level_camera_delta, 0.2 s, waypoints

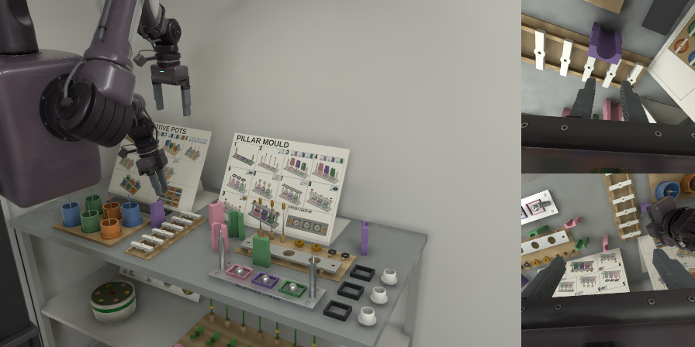R -256 308 1297, 0 100 0, -75 0 67, 110. L -336 596 1392, 23 97 -6, 27 0 96, 31. Base. Camera 729, -1 37 93, 100 3 0

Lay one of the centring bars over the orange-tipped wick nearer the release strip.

R500500500 L542504520500516499500 B500500500
